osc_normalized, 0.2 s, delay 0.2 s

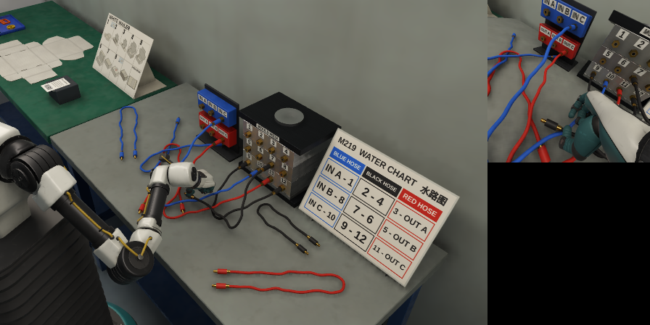R 441 -358 903, 5 24 -97, 98 -20 0, 7, tips 18 32 106, 18 63 107, 6 43 74, -10 40 66, -21 39 59. Base. Camera -530 -1052 2010, 68 36 -64, 47 -88 1

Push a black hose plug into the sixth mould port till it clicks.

[0.000, 0.013, -0.078, -0.014, 0.015, -0.014, 0.94, 0.000, 0.000, 0.000, 0.000, -0.009, 0.001, 0.000, 0.000, 0.000, 0.000, 0.000, 0.000, 0.000, 0.000, 0.000, 0.000, 0.000, 0.000]
